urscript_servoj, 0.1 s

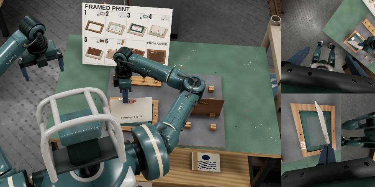R joints 82 55 -81 98 -77 104 -29, 410 -263 137, -33 9 -94, -91 25 34, 1. L joints 123 12 -79 72 -62 115 -110, 415 28 441, 0 0 -100, 0 -100 0, 110. Torso joints 426. Base. Camera -490 67 1484, 54 -24 -80, -38 -93 2
servoj([1.4325, 0.9519, -1.4105, 1.7042, -1.3437, 1.8078, -0.5109]) # right
rq_move(253) # right
servoj([2.1492, 0.2047, -1.3755, 1.2502, -1.0847, 2.0110, -1.9279]) # left
rq_move(0) # left
set_torso([0.426])
set_base([0.000, 0.000, 0.0000])

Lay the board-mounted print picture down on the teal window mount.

servoj([1.4216, 0.9860, -1.4047, 1.7424, -1.3308, 1.7790, -0.4264]) # right
rq_move(255) # right
set_base([0.000, 0.000, -0.0001])
